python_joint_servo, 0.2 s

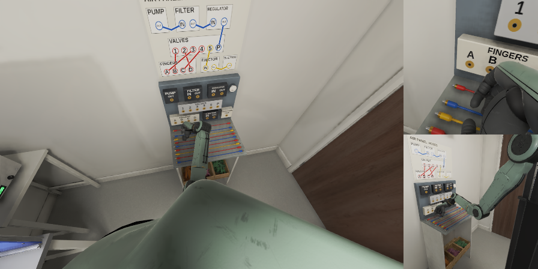R joints 71 27 73 34 -70 -11, 433 -557 847, 38 27 -88, 58 -81 0, 11, tips 22 35 129, 24 78 131, 8 52 89, -14 48 80. Torso joints 652. Base. Head -65 52. Camera 61 -69 1625, 26 -56 -79, -91 -42 0
arm.servo_j([1.242, 0.468, 1.275, 0.599, -1.226, -0.184])
arm.gripper.move(0.011)
arm.move_thumb(0.022, 0.035, 0.129)
arm.move_index(0.024, 0.078, 0.131)
arm.move_middle(0.008, 0.052, 0.089)
arm.move_ring(-0.014, 0.048, 0.080)
torso.move(0.652)
base.move(0.000, 0.000, 0.000)
head.move(-1.142, 0.907)

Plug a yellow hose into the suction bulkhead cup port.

arm.servo_j([1.234, 0.482, 1.243, 0.591, -1.202, -0.203])
arm.move_middle(0.008, 0.053, 0.089)
arm.move_ring(-0.013, 0.048, 0.079)
head.move(-1.141, 0.907)
